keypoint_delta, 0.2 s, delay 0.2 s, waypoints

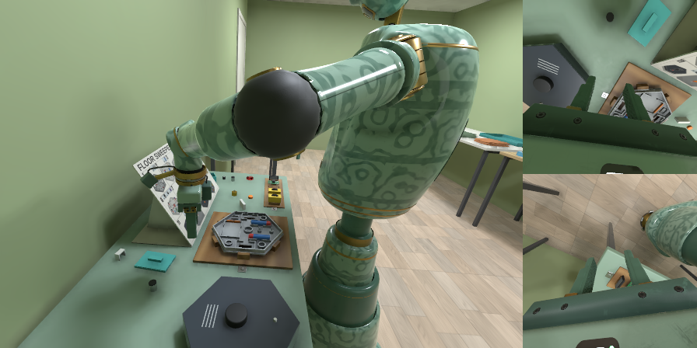R 204 391 1237, 0 100 0, 64 0 -77, 47. L -145 345 484, -1 100 1, -20 -1 98, 47. Base. Camera 512, 2 38 92, 100 -6 0

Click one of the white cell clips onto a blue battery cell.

R500500500500500501500500501 L500500500501501500500501500 B509551383
